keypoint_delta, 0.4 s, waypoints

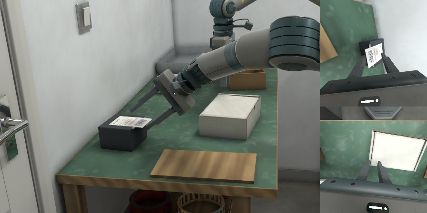R 200 419 1447, 1 100 0, -39 0 -92, 30. L -88 450 1225, -73 61 29, -57 -79 23, 60. Base. Camera 543, -2 32 95, 100 7 0

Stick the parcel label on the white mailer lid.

R500500500 L500500499520528493479472509 B500500500
